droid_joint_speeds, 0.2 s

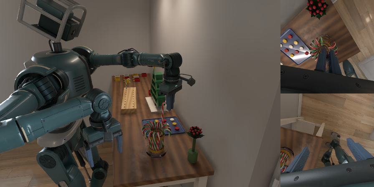R joints 112 90 -108 134 -87 93 -86, 301 -344 240, 0 0 -100, -77 -64 0, 96. L joints 96 -15 -82 37 -92 98 -165, 539 -92 294, -1 0 -100, -61 -79 0, 8. Torso joints 475. Base. Camera 458 -819 679, -6 91 -40, 100 6 -3

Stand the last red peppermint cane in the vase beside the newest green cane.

[0.00, 0.00, 0.00, 0.00, 0.00, 0.00, 0.00, 0.13, -0.09, 0.03, -0.04, 0.09, -0.03, -0.07, 0.04, 0.95, 0.000, 0.000, 0.000, 0.00]
